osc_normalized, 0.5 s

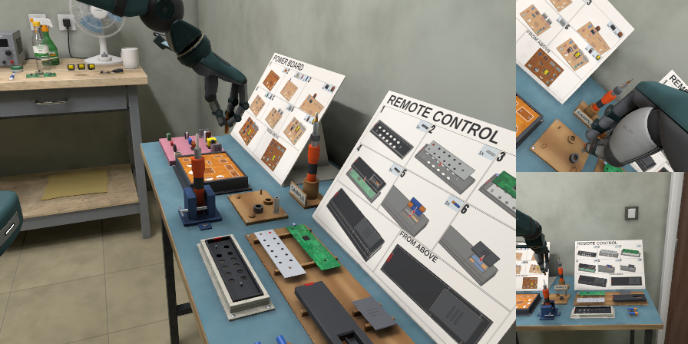R 564 218 203, 1 1 -100, 93 36 2, 0, tips 16 39 124, 24 52 126, 6 53 125. Base. Camera 614 -568 431, 2 92 -40, 100 -1 2

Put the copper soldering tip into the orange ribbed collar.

[-0.311, -0.223, 0.060, 0.002, 0.001, -0.044, 1.00, 0.000, 0.000, 0.000, 0.000, 0.000, 0.000, 0.000, 0.000, 0.000, 0.000, 0.000, 0.000]
